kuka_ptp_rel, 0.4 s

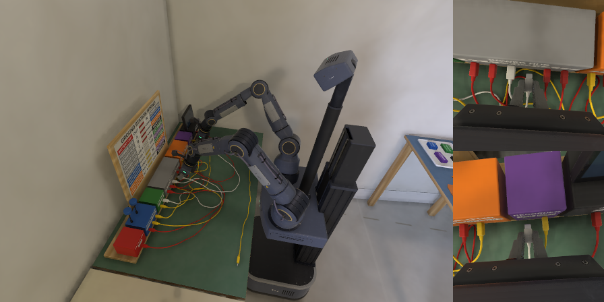R joints 11 37 9 89 -42 32 22, 611 -268 51, 43 0 -91, 0 -100 0, 15. L joints -30 52 -11 81 -33 35 45, 612 20 51, 42 0 -91, 0 -100 0, 15. Torso joints 398. Base. Camera 252 860 988, 11 -76 -65, -98 -18 4

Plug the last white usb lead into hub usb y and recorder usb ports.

R: PTP_REL {A1 -0.06, A2 1.98, A3 0.45, A4 -3.35, A5 0.58, A6 1.36, A7 -1.04}
R: GRIP(0.0)
L: PTP_REL {A1 1.46, A2 1.53, A3 0.90, A4 -3.50, A5 0.63, A6 1.42, A7 -1.84}
L: GRIP(0.0)
